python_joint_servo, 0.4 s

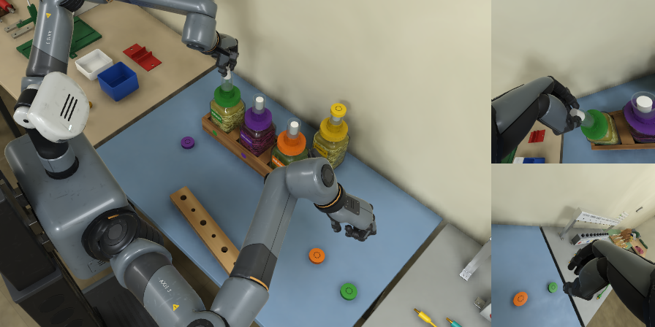R joints 112 112 -101 129 73 -84 82, 500 -419 250, -1 0 -100, 71 -70 -1, 26, tips 17 26 124, 25 68 124, 6 68 125, -13 40 66. L joints 131 67 -110 100 -88 78 -97, 560 140 266, 1 -1 -100, -87 -50 -1, 13, tips 16 -32 123, 25 -61 125, 6 -62 124, -14 -43 56. Torso joints 549. Base. Camera -1 -706 1207, 35 47 -81, 81 -58 1
right.servo_j([1.947, 1.962, -1.756, 2.254, 1.281, -1.473, 1.430])
right.gripper.move(0.026)
right.move_thumb(0.017, 0.026, 0.124)
right.move_index(0.025, 0.068, 0.124)
right.move_middle(0.006, 0.068, 0.125)
right.move_ring(-0.013, 0.040, 0.066)
left.servo_j([2.284, 1.170, -1.923, 1.741, -1.544, 1.361, -1.687])
left.gripper.move(0.013)
left.move_thumb(0.016, -0.032, 0.123)
left.move_index(0.025, -0.061, 0.125)
left.move_middle(0.006, -0.062, 0.124)
left.move_ring(-0.014, -0.043, 0.056)
torso.move(0.549)
base.move(0.000, 0.000, 0.000)

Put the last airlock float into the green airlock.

right.move_thumb(0.016, 0.025, 0.124)
right.move_index(0.025, 0.067, 0.124)
right.move_ring(-0.013, 0.041, 0.066)
left.servo_j([2.269, 1.167, -1.928, 1.756, -1.559, 1.346, -1.667])
left.gripper.move(0.000)
left.move_thumb(0.016, -0.035, 0.123)
left.move_index(0.025, -0.060, 0.125)
left.move_middle(0.006, -0.061, 0.124)
left.move_ring(-0.013, -0.042, 0.057)
